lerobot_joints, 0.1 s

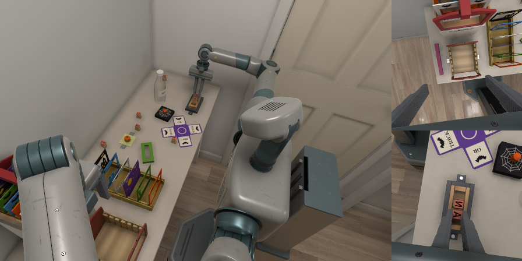R joints 122 98 -119 104 -81 92 -82, 392 -607 66, 0 21 -98, 100 -1 0, 18. L joints -15 134 45 111 138 -92 46, 424 303 405, 0 0 -100, 0 -100 0, 128. Torso joints 670. Base. Camera 190 431 989, 11 -64 -76, -95 -29 11
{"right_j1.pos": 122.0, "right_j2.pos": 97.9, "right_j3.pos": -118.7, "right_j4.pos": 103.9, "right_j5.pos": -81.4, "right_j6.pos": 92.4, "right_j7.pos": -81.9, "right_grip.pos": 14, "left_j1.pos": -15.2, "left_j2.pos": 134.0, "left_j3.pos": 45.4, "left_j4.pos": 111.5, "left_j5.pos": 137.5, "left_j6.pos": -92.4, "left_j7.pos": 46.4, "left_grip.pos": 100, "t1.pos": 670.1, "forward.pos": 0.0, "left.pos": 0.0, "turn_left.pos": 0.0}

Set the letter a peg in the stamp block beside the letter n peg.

{"right_j1.pos": 121.4, "right_j2.pos": 97.8, "right_j3.pos": -119.4, "right_j4.pos": 103.8, "right_j5.pos": -81.6, "right_j6.pos": 91.1, "right_j7.pos": -82.1, "right_grip.pos": 0, "left_j1.pos": -15.2, "left_j2.pos": 134.0, "left_j3.pos": 45.4, "left_j4.pos": 111.5, "left_j5.pos": 137.5, "left_j6.pos": -92.4, "left_j7.pos": 46.4, "left_grip.pos": 100, "t1.pos": 670.1, "forward.pos": 0.0, "left.pos": 0.0, "turn_left.pos": 0.0}
